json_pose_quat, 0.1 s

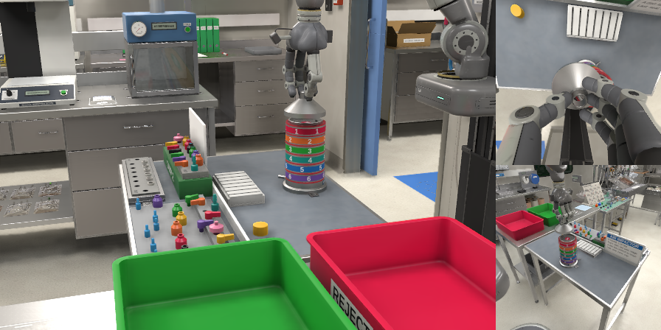R 562 111 289, 1 -6 -100, 12 -99 6, 22, tips 0 -22 176, 30 14 176, 0 23 179, -30 14 176. Base. Camera 962 1497 539, -17 -94 -30, -98 18 -1
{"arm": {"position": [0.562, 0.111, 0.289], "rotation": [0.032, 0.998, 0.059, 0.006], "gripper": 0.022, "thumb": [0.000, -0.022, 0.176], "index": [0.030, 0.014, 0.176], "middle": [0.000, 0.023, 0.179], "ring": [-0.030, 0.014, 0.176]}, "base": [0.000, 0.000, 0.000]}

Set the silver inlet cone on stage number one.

{"arm": {"position": [0.549, 0.073, 0.286], "rotation": [0.034, 0.999, 0.038, 0.001], "gripper": 0.007, "thumb": [0.000, -0.015, 0.173], "middle": [0.000, 0.012, 0.175]}}
